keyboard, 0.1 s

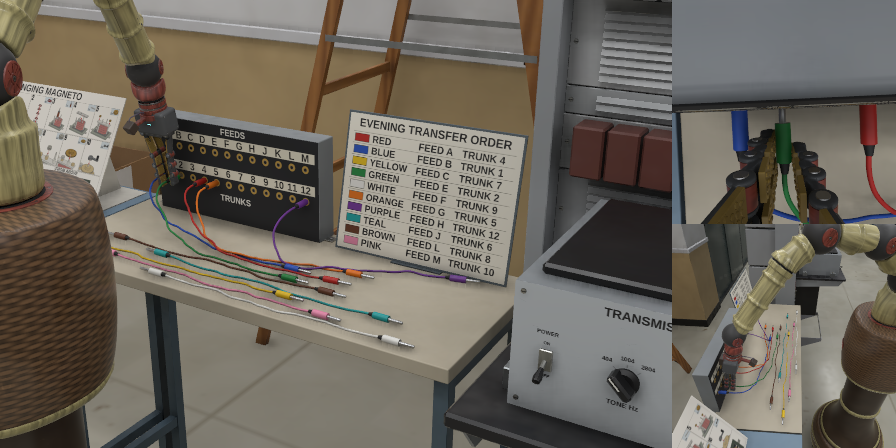R -409 699 2108, 11 98 16, 84 -1 -54, 12. Base. Camera 803, 0 36 93, 100 1 0

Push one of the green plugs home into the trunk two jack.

> d2 r1 w2 x12
